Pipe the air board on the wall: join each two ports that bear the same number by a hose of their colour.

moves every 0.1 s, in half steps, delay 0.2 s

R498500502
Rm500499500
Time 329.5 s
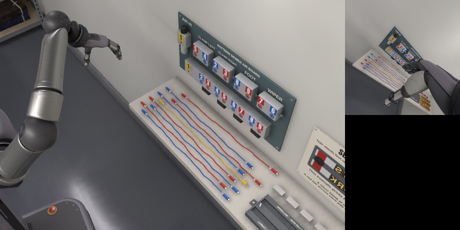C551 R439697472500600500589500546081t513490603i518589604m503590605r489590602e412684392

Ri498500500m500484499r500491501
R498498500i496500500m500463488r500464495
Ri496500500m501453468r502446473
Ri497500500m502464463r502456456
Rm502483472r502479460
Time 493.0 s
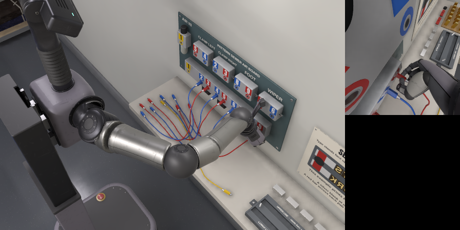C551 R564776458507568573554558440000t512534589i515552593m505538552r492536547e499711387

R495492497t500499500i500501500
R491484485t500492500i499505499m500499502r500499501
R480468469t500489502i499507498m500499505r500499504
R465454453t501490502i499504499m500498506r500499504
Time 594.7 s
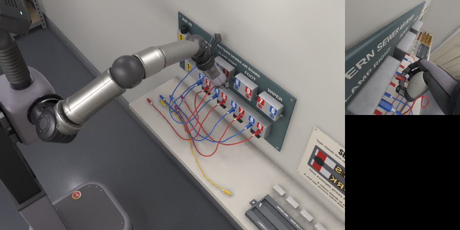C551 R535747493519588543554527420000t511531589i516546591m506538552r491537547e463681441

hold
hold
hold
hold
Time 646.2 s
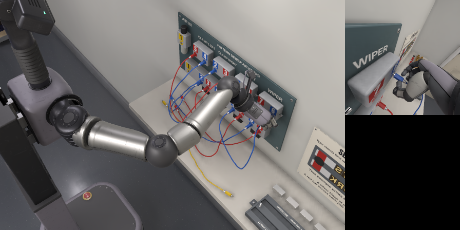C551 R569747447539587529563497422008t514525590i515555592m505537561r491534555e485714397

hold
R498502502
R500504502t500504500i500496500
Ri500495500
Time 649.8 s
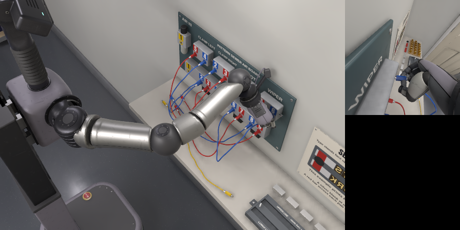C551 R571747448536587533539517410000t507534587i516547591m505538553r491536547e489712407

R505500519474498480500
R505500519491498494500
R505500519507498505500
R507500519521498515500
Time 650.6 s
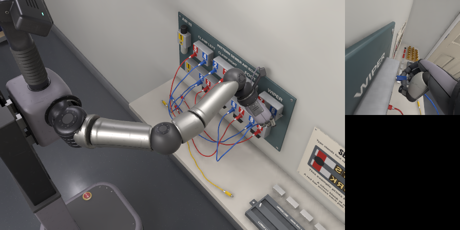C551 R571747448541587527540510409000t507534587i516547591m505538553r491536547e489712407

R505498519526498520500
hold
hold
R506498521502496502500
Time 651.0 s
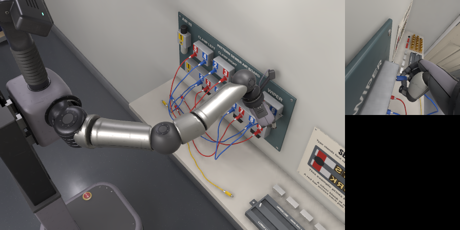C551 R571747448528586543536532412000t506535587i516547591m505538553r491536547e489712408

hold
hold
hold
R504498524493498495500
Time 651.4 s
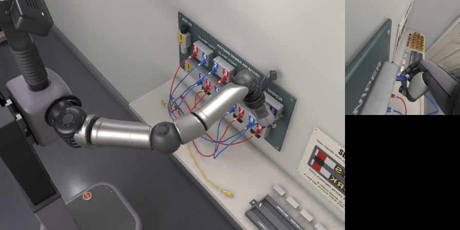C551 R571747449527586544537533413000t506535587i516547591m505538553r491536547e489712408

R503498526486498488500e504508510
R503498526476498482500e504504511
R505498526472498477500e502502510
R505498526467496473500e502502510
R505498526467496471500e504502513
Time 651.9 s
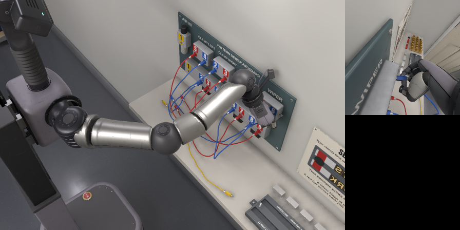C551 R571748449533587536538523410000t506535587i516547592m505538553r491536547e489712408

R506498525469496475500
R506498523474498478500i507472474
R506498523483498487500
hold
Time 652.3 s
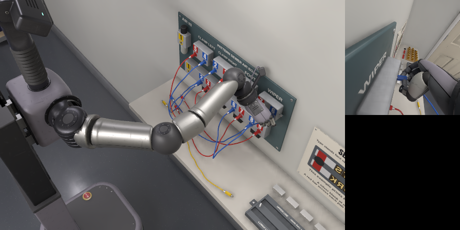C551 R571748448544587522540503408000t506536587i516548592m505538553r491536547e489713408

R506498523495496497500
hold
hold
hold
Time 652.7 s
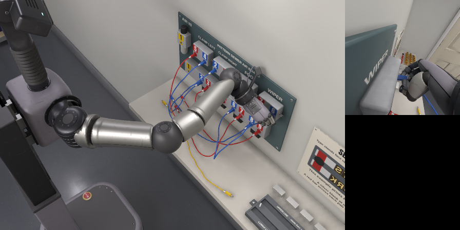C551 R571747448549586515539494408000t506536586i516548592m505538553r491536547e489713409

R506498523505498505500
R505498526512498510500
R505496526522496519500
R505496526528496521500
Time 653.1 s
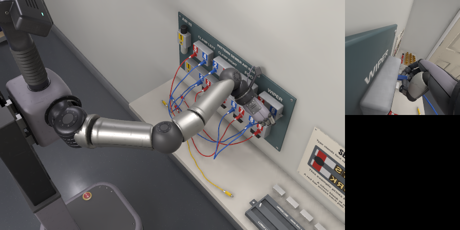C551 R571747448548586516539495408000t506536586i516548592m505538553r491536547e489713409

R506496525533496525500
R506496525535496526500
R506496525533496525500
R506496525528496519500
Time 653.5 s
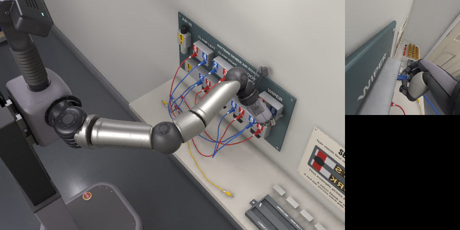C551 R571747449537588530539515409000t506536587i516548592m505538553r491536547e489712409

R506496525519496513500
hold
hold
hold
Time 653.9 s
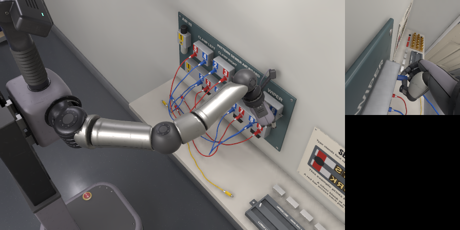C551 R571747449527586543536532413000t506536587i516548592m505538553r491536547e489712409

R505496528493496493500
R503494530485496486500
R503494530476496480500
R503494530471496475500
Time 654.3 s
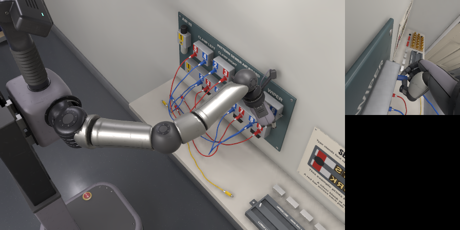C551 R571747449528586542536531412000t506536587i516548592m505538553r491536547e489712409

R505494530467496473500
R505494530467496471500
R507496527469496475500i508470472
R507496527474496478500
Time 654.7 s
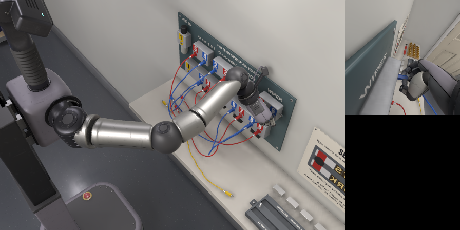C551 R571747449539588527539511409000t506537586i515550593m505538553r491536547e489712409

hold
hold
R506496521497496496500
hold
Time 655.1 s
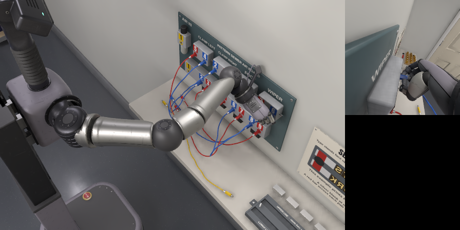C551 R571747450549586516540494408000t507537587i515550593m505538553r491536546e489712410

hold
hold
R502498514
R501498506t512521484i508471474
R501498504t510515490i506475481m500500502r500499502
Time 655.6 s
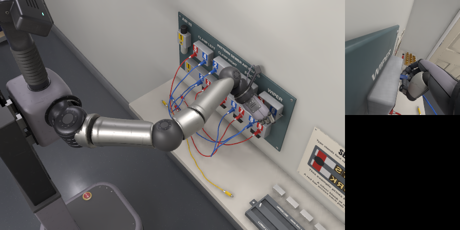C551 R571747450549586515540493408000t507537587i515550593m505538553r491536546e489712410

R498498502t507501499i502490493m500499506r500498505
Rt505490503i500503499r500499506
Rt505489504i500505499m500499507r500500506
R496498501498486500500t506490503i499506499r500500506
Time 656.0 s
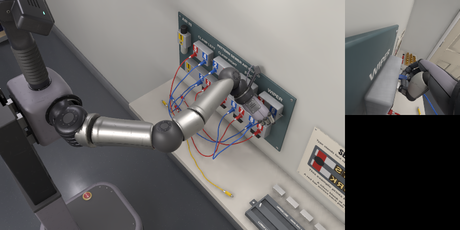C551 R571747449549585516541493409000t508534587i515549592m505537556r491535549e489712409

R490498492498474502500t504494501r500499506
R487500482498462502500t502499500m500501503r500499503
R486500480498462502500t500501500i500499500r500499500
R489500486498472500500
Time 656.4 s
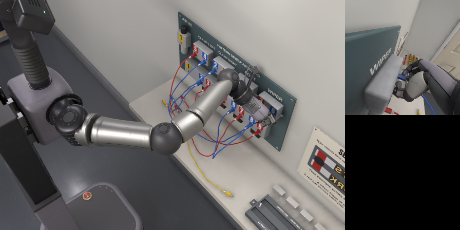C551 R571747450547586520549493413010t515523591i514556591m505536562r491534557e488712406

R493498495r500500499
Rm500500499
hold
hold
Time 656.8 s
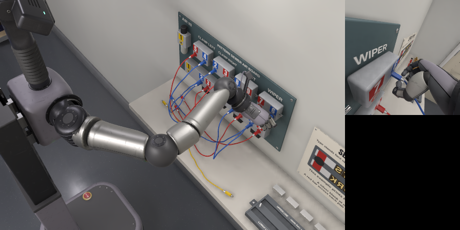C551 R569748447543586526561492421009t515525591i515555591m505537563r491533556e485713397

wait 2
R494492499t500504500i501495500
R489486496
R473474486500498500500
R454464482t501506497i501494497m500500499r500500499
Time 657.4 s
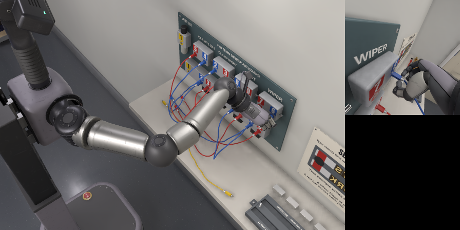C551 R569747447543586526561493421006t515526591i515552592m505537562r491534556e485713397

R431454488500492500500t499500500i499500500m500499500
R413452503498484502500t500504497i501494497m500500499
R404456531496476503500t501512493i502488493m500500498r500500498
R402462556494470503500t500499501i500502501m500500501r500500501
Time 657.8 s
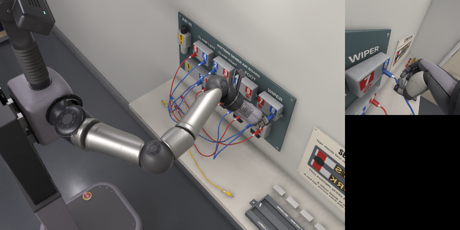C551 R559740445542586527565493424000t515530590i516548590m506537562r491534555e481713389

R403470574494466503500r500500501e497498496
R405476584494466503500e506498509
R408482587494466503500e509492515
R408488591494466503500i499501501e512484522
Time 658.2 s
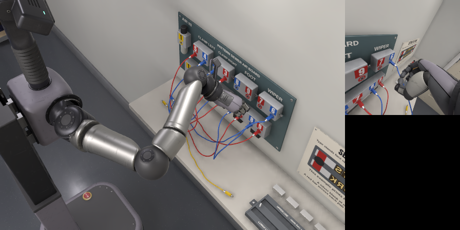C551 R544735454536588531576492436000t515531590i516548591m506536562r491534555e480712387

R409490593494466503500e516482532
R409494595494464503500
R411498595494464503500
R411502597496464503500
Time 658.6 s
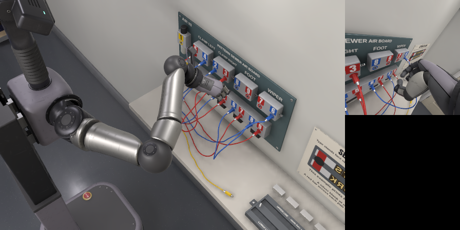C551 R529733469529589535587491452001t515529591i515550592m506537563r491534556e482710391

R411506597497464505500
R412510599496466503500
R414514598494466503500e521486571
R416518598494466503500
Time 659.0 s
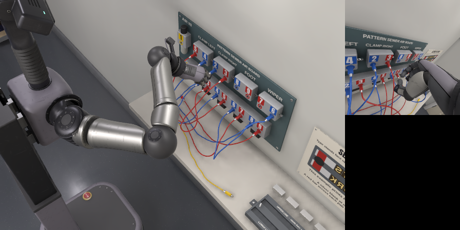C551 R514734486519591538596492472001t515529591i515550592m506537563r491534556e485706399

R417526596494464503500
R419532595496464503500
R421540593496464503500
R425548592496466503500
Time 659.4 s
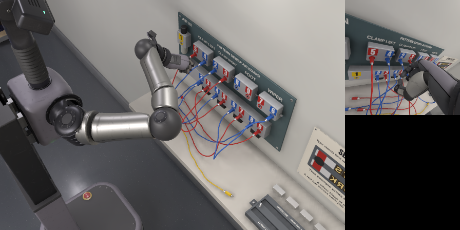C551 R500738502510592537599492492001t515529591i515550592m506537563r491534556e488704412

R428562588494466503500e506520580
R435576581494464503500
R445590569494464503500
R457602554496464503500
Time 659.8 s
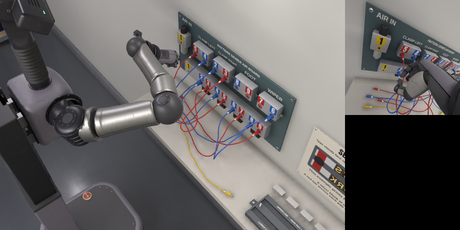C551 R487747518501593536599494513001t515529591i515550592m506537563r491534556e490704426

R472612537496464503500
R488618522496466503500
R508620509496466503500e506558491
R522620498496466503500e507560481
